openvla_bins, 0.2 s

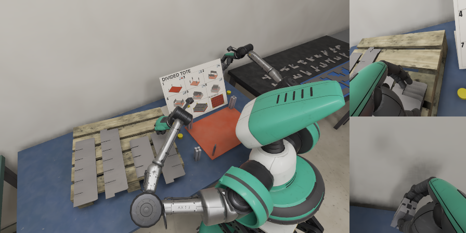R 345 -352 1338, -29 69 67, -21 -73 66, 21, tips 15 28 124, 24 64 125, 7 64 125, -10 41 58, -21 41 52. L -33 72 900, 12 61 78, 87 32 -38, 47, tips 15 -16 124, 24 -78 126, 6 -78 125, -10 -40 66, -22 -39 60. Base. Camera 858, -1 -69 -72

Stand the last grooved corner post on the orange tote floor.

128 103 102 128 128 128 17 128 128 128 128 128 128 128 128 128 128 128 128 128 128 128 128 128 128 128 128 128 123 128 128 128 128 128 128 128 128 128 128 128 128 128 128 128 128 128 128
